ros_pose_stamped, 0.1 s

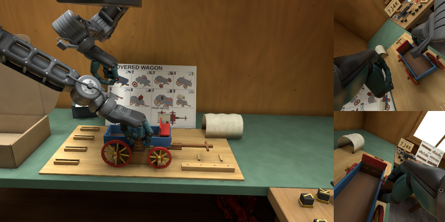R 142 -141 939, 16 20 -97, 98 10 18, 25, tips 16 26 125, 24 66 126, 6 66 125, -10 43 56. L -13 -28 1073, -4 17 -98, -98 -22 1, 0, tips 16 -40 106, 20 -51 107, 7 -44 68, -10 -41 60. Base. Camera 372 -778 1308, -20 91 -37, 97 23 3
right_pose: {position: {x: 0.1423, y: -0.1413, z: 0.9392}, orientation: {x: -0.659, y: -0.742, z: -0.126, w: 0.007}}
right_gripper: {position: 0.0253}
right_thumb: {thumb_x: 0.0156, thumb_y: 0.0255, thumb_z: 0.1247}
right_index: {index_x: 0.0239, index_y: 0.0658, index_z: 0.1256}
right_middle: {middle_x: 0.0064, middle_y: 0.0657, middle_z: 0.1250}
right_ring: {ring_x: -0.0101, ring_y: 0.0429, ring_z: 0.0557}
left_pose: {position: {x: -0.0131, y: -0.0283, z: 1.0734}, orientation: {x: -0.778, y: 0.623, z: 0.070, w: 0.052}}
left_gripper: {position: 0.0000}
left_thumb: {thumb_x: 0.0165, thumb_y: -0.0397, thumb_z: 0.1056}
left_index: {index_x: 0.0200, index_y: -0.0511, index_z: 0.1071}
left_middle: {middle_x: 0.0067, middle_y: -0.0441, middle_z: 0.0677}
left_ring: {ring_x: -0.0103, ring_y: -0.0415, ring_z: 0.0604}
base: {forward: 0.0000, left: 0.0000, turn_left: 0.000}

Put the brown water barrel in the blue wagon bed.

right_pose: {position: {x: 0.1423, y: -0.1414, z: 0.9355}, orientation: {x: -0.658, y: -0.742, z: -0.127, w: 0.007}}
right_gripper: {position: 0.0108}
right_thumb: {thumb_x: 0.0171, thumb_y: 0.0406, thumb_z: 0.1213}
right_index: {index_x: 0.0225, index_y: 0.0576, index_z: 0.1235}
right_middle: {middle_x: 0.0062, middle_y: 0.0583, middle_z: 0.1224}
right_ring: {ring_x: -0.0101, ring_y: 0.0430, ring_z: 0.0558}
left_gripper: {position: 0.0005}
left_thumb: {thumb_x: 0.0179, thumb_y: -0.0417, thumb_z: 0.1049}
left_index: {index_x: 0.0197, index_y: -0.0493, index_z: 0.1065}
left_middle: {middle_x: 0.0066, middle_y: -0.0441, middle_z: 0.0678}
left_ring: {ring_x: -0.0103, ring_y: -0.0414, ring_z: 0.0598}
